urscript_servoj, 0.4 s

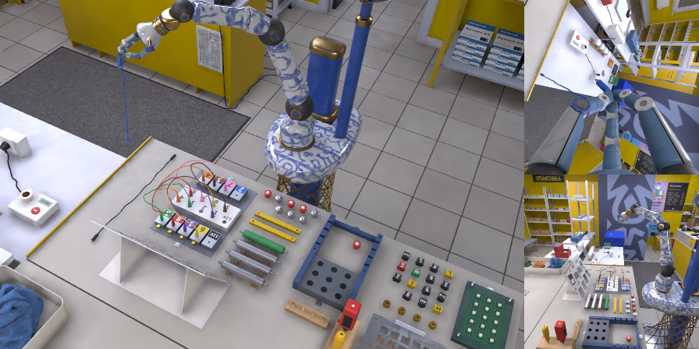R joints 79 17 42 62 -21 50 42, 458 -489 1422, 52 -64 -57, -10 -70 70, 0, tips 0 -4 147, 7 4 148, -6 5 149. Torso joints 573. Base. Camera 1518 589 2382, -62 -31 -72, -49 87 4
servoj([1.3860, 0.3038, 0.7289, 1.0745, -0.3672, 0.8749, 0.7367])
rq_move(255)
set_thumb([0.000, -0.004, 0.147])
set_index([0.007, 0.004, 0.148])
set_middle([-0.006, 0.005, 0.149])
set_torso([0.573])
set_base([0.000, 0.000, 0.0000])

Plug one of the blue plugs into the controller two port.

rq_move(243)
set_thumb([0.000, 0.009, 0.140])
set_index([-0.010, -0.006, 0.137])
set_middle([0.012, -0.007, 0.136])
set_base([0.000, 0.000, -0.0001])
